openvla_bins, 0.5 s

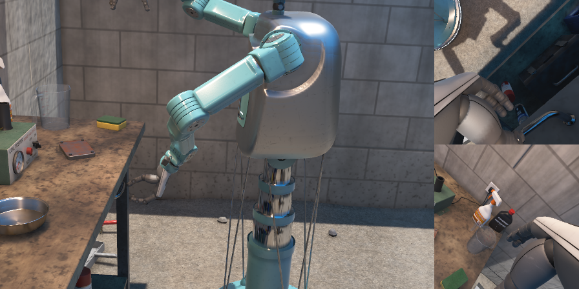R -299 -474 1858, -5 94 34, -100 -5 0, 96, tips 15 -12 123, 21 106 124, 4 106 125. L -274 152 1754, -98 20 8, -21 -92 -33, 35, tips 15 -22 124, 21 -72 125, 4 -72 125. Camera 799, 5 -94 -34

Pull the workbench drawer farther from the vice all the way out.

128 128 128 128 128 128 255 128 128 128 128 128 128 128 128 128 96 126 128 127 129 129 94 128 128 128 128 128 128 128 128 128
